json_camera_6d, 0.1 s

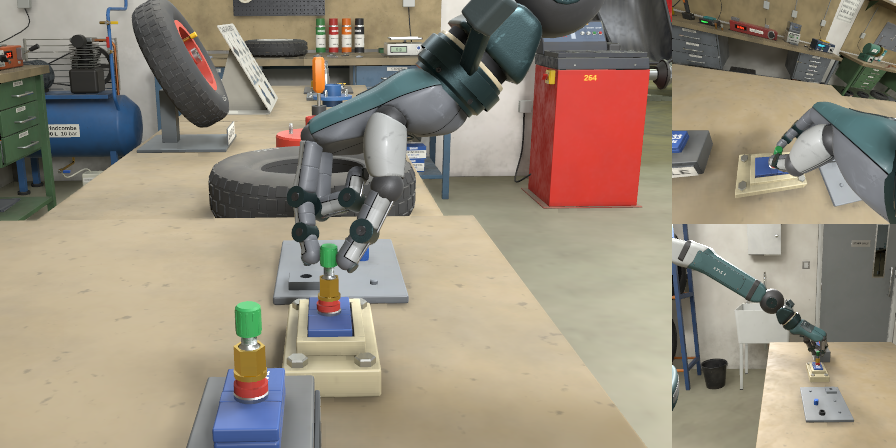R -4 17 535, -22 97 -14, -87 -12 47, 4, tips 15 33 125, 16 60 125, 7 44 64. Camera 240, -1 -96 -26
{"arm": {"position": [-0.004, 0.017, 0.535], "rotation": [-0.440, -0.227, -0.869, -0.872, -0.125, 0.474], "gripper": 0.004, "thumb": [0.015, 0.033, 0.125], "index": [0.016, 0.060, 0.125], "middle": [0.007, 0.044, 0.064]}}

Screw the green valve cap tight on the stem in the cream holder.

{"arm": {"position": [-0.005, 0.015, 0.533], "rotation": [-0.197, 0.070, -0.978, -0.979, -0.057, 0.194], "gripper": 0.008, "thumb": [0.015, 0.030, 0.124], "index": [0.015, 0.063, 0.126], "middle": [0.006, 0.044, 0.064]}}
